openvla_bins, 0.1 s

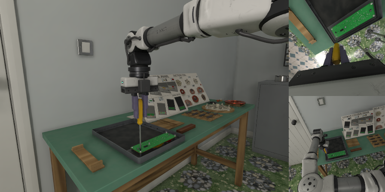R -13 59 524, 2 99 16, 91 -9 41, 19. Base. Camera 299, -2 -99 -16

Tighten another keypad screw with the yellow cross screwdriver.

127 128 128 129 173 135 22 128 128 128
